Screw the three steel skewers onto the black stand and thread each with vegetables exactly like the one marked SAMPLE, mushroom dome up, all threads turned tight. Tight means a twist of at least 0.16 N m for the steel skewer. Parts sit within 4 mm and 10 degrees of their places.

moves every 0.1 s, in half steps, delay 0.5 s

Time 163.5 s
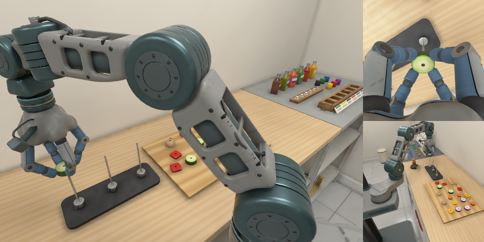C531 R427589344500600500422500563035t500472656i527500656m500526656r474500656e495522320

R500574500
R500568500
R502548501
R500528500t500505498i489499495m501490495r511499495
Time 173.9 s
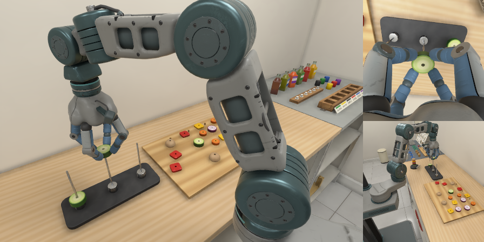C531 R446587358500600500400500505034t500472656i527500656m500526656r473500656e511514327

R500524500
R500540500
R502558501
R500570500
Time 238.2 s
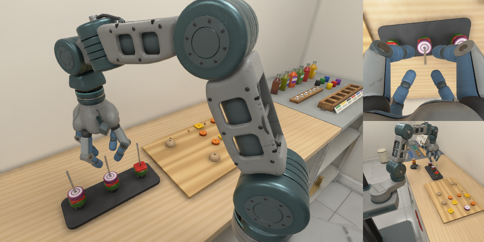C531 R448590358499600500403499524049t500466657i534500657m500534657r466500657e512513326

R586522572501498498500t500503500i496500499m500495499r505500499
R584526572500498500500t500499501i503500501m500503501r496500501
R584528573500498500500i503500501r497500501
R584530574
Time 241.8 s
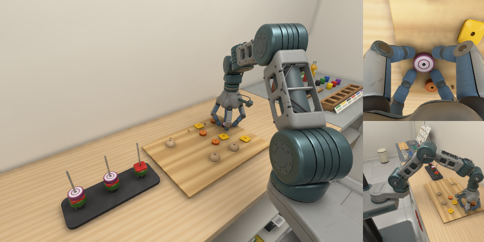C531 R549623446500600500401500515044t500468657i532500657m500531657r468500657e557527381

R500464500
R501460498
R500466500
R500480500
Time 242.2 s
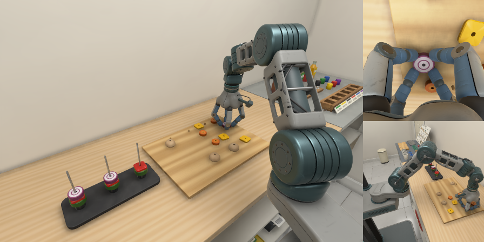C531 R549623446500600500401500515033t500474656i527500656m500526656r475500656e557527381

hold
R500498500
hold
hold
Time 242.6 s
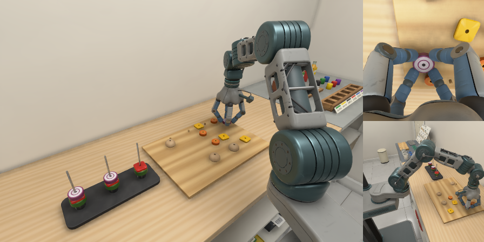C531 R549617446500600500401500515033t500474656i527500656m500526656r475500656e557525379

R489496490
R476490478
R453482459
R436478442
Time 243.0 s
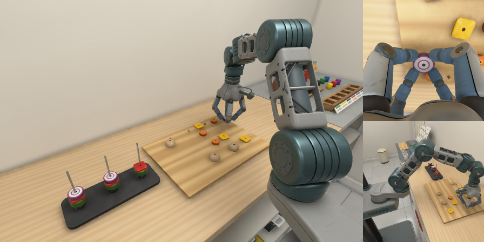C531 R549615446500600500401500515033t500474656i527500656m500526656r475500656e558525378

R422472433
R419470430
R418470427
R418470427
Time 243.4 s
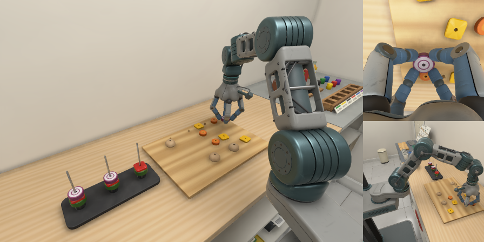C531 R545613442500600500401500515033t500474656i527500656m500526656r475500656e556523376

R418470427
R420472428e462484446
R419472430
R417470429
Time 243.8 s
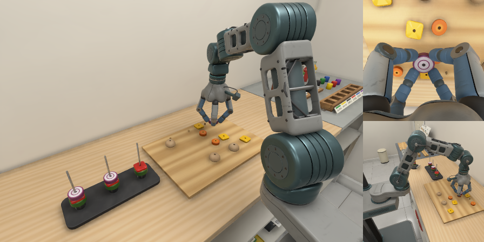C531 R529607428500600501401500515033t500474656i527500656m500526656r475500656e549516365

R420470428
R420472428
R418472427
R417470429
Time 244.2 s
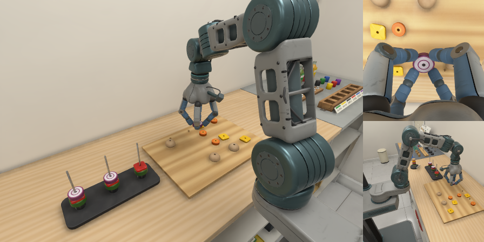C531 R511601412500600501401500515033t500474656i527500656m500526656r475500656e542512352

R419472430
R418476427
R421482430
R427486437
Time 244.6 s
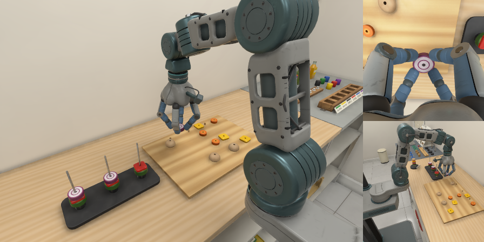C531 R494595397500600501401500515033t500474656i527500656m500526656r475500656e536510342

R445492452
R466496470
R484498486
hold
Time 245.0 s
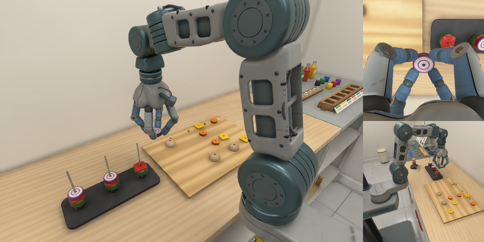C531 R476589381500600500401500515033t500474656i527500656m500526656r475500656e529509334

hold
hold
Rt500509496i484499493m501486494r514499494
hold
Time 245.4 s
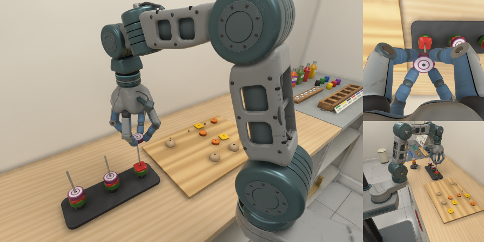C531 R466587372500600500401500515033t500474656i527500656m500526656r475500656e523510330

R500504500
R500512500
R500520500
R502524501
R502536501
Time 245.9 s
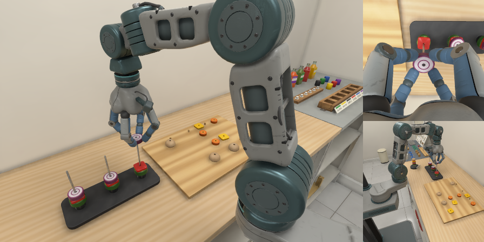C531 R466587372500600500401500515033t500474656i527500656m500526656r475500656e523510330

R500558500
R500572500
R500576500
R500564500
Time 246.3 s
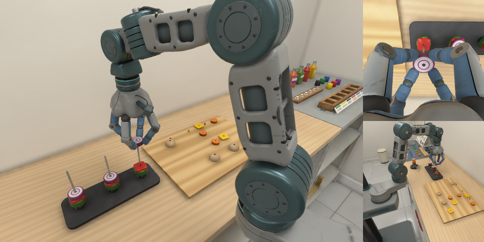C531 R465591372500600500401500515032t500474656i527500656m500526656r475500656e523510330

R500542500
R500522500t500504498i492500496m501493497r507500497
Rt500501500i499500500m500501500r501500500
R502502501t500498500i502500500m500502500r498500500
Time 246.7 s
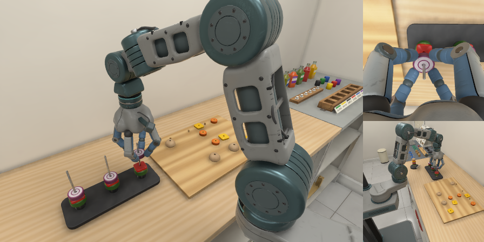C531 R466604372500600500401500515032t500474656i527500656m500526656r475500656e520511332

Rt500496500i504500500m500504500r496500500
hold
hold
Rt500498500i502500500m500502500r497500500
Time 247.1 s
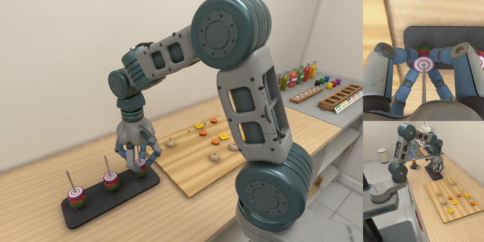C531 R465612372500600500401500515033t500474656i527500656m500526656r474500656e517513335

Rt500497501i502500501m500503501r497500501
Ri502500501r497500501
Rt500498501i502500501
Rm500502501
Rr499500500
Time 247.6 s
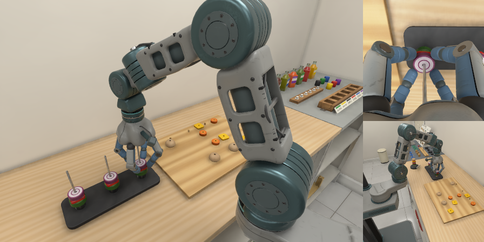C531 R466612372500600500401500515043t500469656i531500656m500531656r469500656e517513335

Rt500499500r499500500
R500492500
R500478500
R500454500
R500426500
R500412500
R503414503
R512436515498494499500
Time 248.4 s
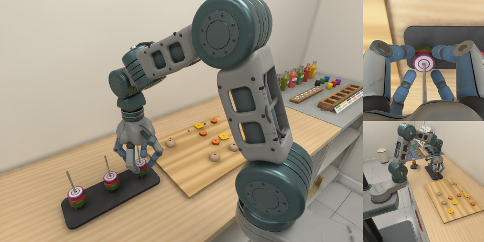C531 R466611372500600500401500515049t500466657i533500657m500534658r466500657e518513334

R525468535498486499500
R541498558501478498500t500502500i496500499m500495499r504500499
R551520574501470498500t500510497i485500495m500484495r515500495
R559530583500466500500t500504499i493500498m500493498r506500498
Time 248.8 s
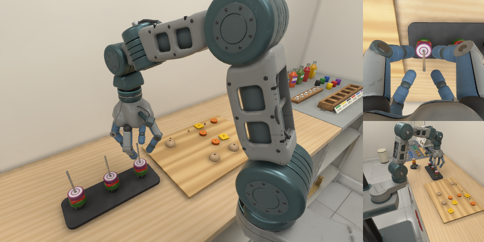C531 R466595372499600500401499515049t500466657i533500657m500534658r466500657e522511331

R562534587500466500500t500511496i483500493m500483493r517500494
R562534587500466500500t500497502i507500503m500507503r494500503
R560534586500466500500t500496502
R562536587500466500500r489500504
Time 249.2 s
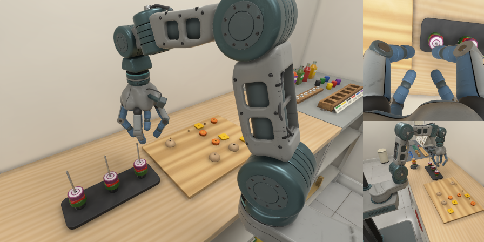C531 R472590381500600500400500502046t500467657i532500657m500532657r468500657e525510334

R562534587502466501500
R561534584502464501500m500502500
R561534584502466501500
R562534587502466501500
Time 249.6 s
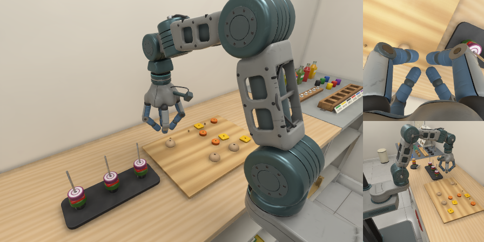C531 R485597400500600500403500477030t500473656i523500654m500522655r477500655e530512345

R562534587502466501500
R559534583502466501500
R556532578502468501500
R547526564502474501500
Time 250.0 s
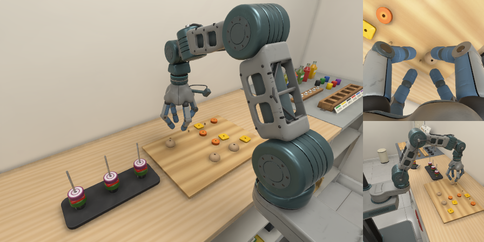C531 R498604418500600499412500452042t500469657i531500658m500530658r469500657e534517359

R533518544502482501500
R517510523503490499500
hold
R499500502
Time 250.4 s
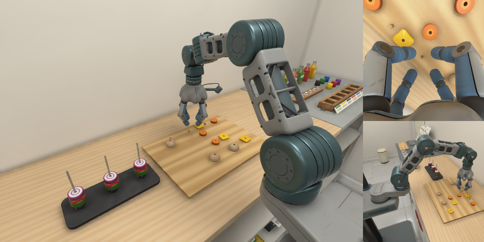C531 R511612436500600499427499431042t500469657i531500658m500531657r469500657e539524372

hold
hold
R498510499500504500500
R498520499500508500500
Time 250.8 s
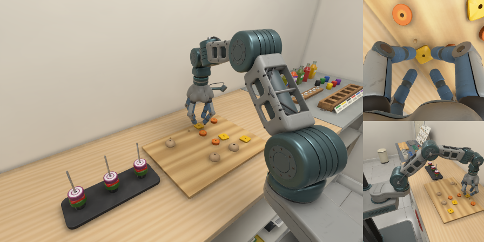C531 R518615445500600500436500423042t500469657i531500658m500531657r469500657e543530380

R500528500
R500530500
R500526500
R500520500
R500514500
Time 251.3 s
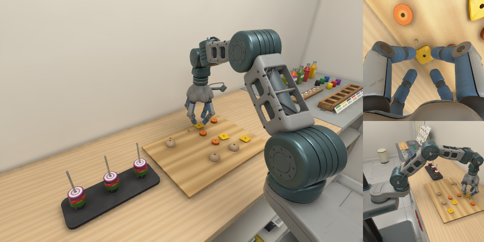C531 R517616445500600500435500424042t500469657i531500658m500531657r469500657e542531380

R501514498
R501516498
Rt500510500i490500500m500490500r510500500
Rt500503499i496500499m500496499r505500499
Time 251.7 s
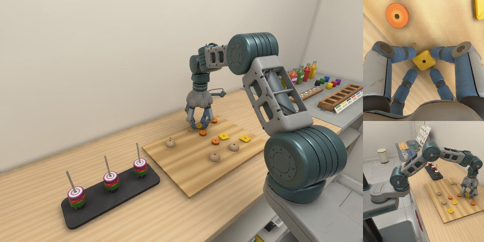C531 R517622445500600500433500426042t500469657i531500658m500531657r469500657e542533381

Rt500503498i493500497m500494497r508500497
Rt500500498i495500497m500496497
R501512498t500502499i494500498m500495498r510500496
R503506499i494500498m500495498r511500496
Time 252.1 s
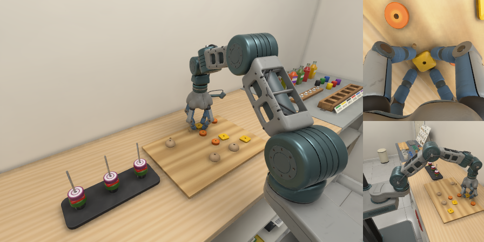C531 R517623445500600501433501426042t500469657i531500657m500531657r469500657e542533382

R503500499t500503499i493500498m500494498r512500495
R503494499t500504498i492500497m500493497r513500494
R503480497t500505498i492500497m500491497r514500494
R503464497t500506498i492500497m500490496r514500495
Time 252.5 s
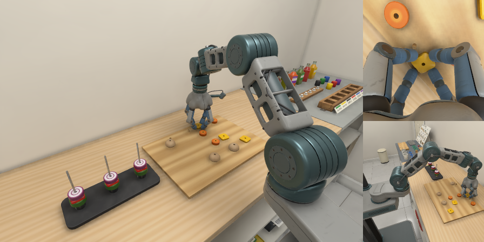C531 R517623445500600501433501426033t500474655i526500655m500525655r470500657e542533382

R500460500t500503499i497500499m500495498r504500499
R500466500t500502500i498500500m500498500r502500500
R500476500t500496504i506500505m500506505r494500505
Rt500497504i505500505m500506505
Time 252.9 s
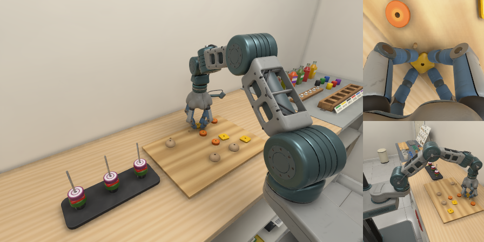C531 R517622445500600500433500426030t500475655i523500655m500524655r474500655e542533382

R500498500t500499503i503500504m500504504r497500504
Ri502500502m500502502r498500502
Rt500504498i495500498m500495498r505500498
Rt500501500i499500500m500501500r501500500
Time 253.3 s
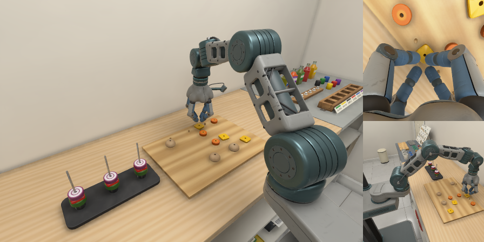C531 R517615445500600500433500426019t500479654i517500653m500517652r483500653e542530380

R500504500t500498500i501500500m500502500r499500500
R500508500t500494501i507500501m500507501r493500501
R498508499t500492501i510500501m500509501r490500501
Rt500493500i509500500r491500500
Rm500505500
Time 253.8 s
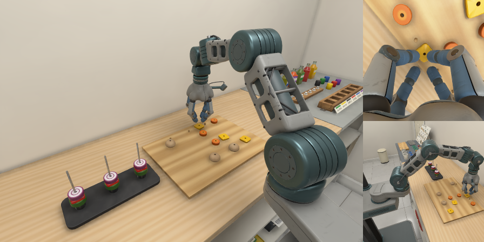C531 R517614445500600500433500426024t500478657i521500657m500522657r478500657e542530380

hold
Rr499500500
R502508501500492500500
R503518499500482500500
